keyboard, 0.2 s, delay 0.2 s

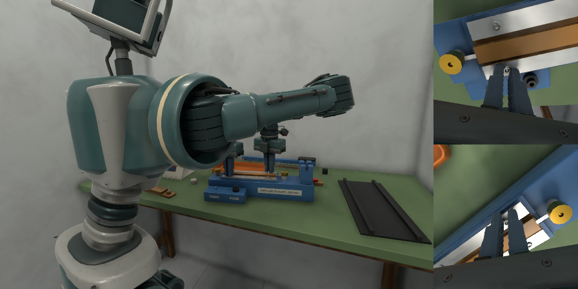R 187 299 808, 0 100 1, 74 0 -68, 8. L 30 298 788, 0 100 0, 74 0 -67, 8. Base. Camera 391, -1 23 97, 100 6 0

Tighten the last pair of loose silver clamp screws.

R> e1 x3 L> e2 x3
